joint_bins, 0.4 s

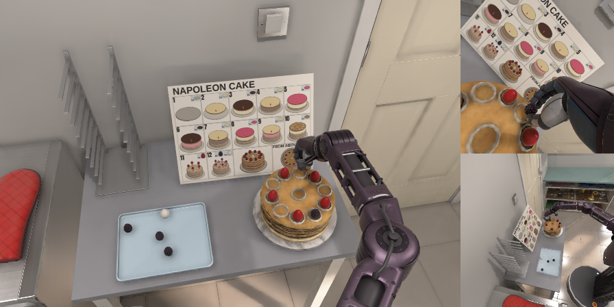R joints 90 40 -96 54 97 -49 -6, 674 -260 944, 0 0 -100, 95 32 0, 17, tips 12 24 105, 20 54 105, 6 53 105, -8 35 51, -18 34 46. Torso joints 631. Base. Camera 43 -89 1721, 65 3 -76, 3 -100 -1

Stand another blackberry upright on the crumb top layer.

128 128 128 128 128 128 129 7 128 128 128 128 128 128 128 128 128 128 128 128 128 128 128 128 128 128 128
